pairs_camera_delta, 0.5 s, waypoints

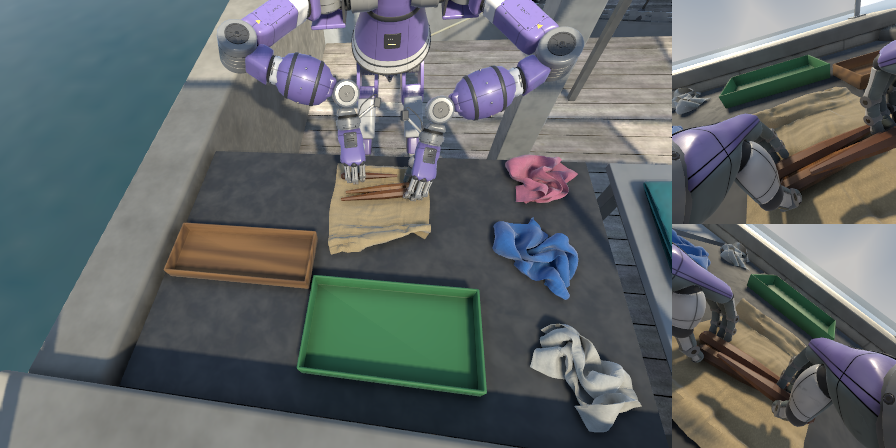R 68 -143 1013, 14 55 82, 1 83 -56, 15, tips 15 33 124, 21 63 125, 4 63 125, -12 62 122. L 204 -106 1010, -22 52 82, 3 -84 54, 44, tips 15 -17 125, 21 -76 125, 4 -77 125, -13 -76 122. Base. Camera 1647, -11 -52 -85

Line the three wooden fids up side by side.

R: position x=+0 y=+1 z=-1 rotation rx=+0.0 ry=+0.1 rz=+0.2 grip=-15 thumb thumb_x=+0 thumb_y=+11 thumb_z=-3 index index_x=+0 index_y=-6 index_z=-2 middle middle_x=+0 middle_y=-3 middle_z=-1 ring ring_x=+0 ring_y=-1 ring_z=+0 | L: position x=+0 y=-1 z=+1 rotation rx=+0.1 ry=+0.1 rz=+0.0 grip=-3 thumb thumb_x=+0 thumb_y=-2 thumb_z=-1 index index_x=+0 index_y=+2 index_z=+0 middle middle_x=+0 middle_y=+0 middle_z=+0 ring ring_x=+0 ring_y=+0 ring_z=+0 | base forward=+0 left=+0 turn_left=+0.0
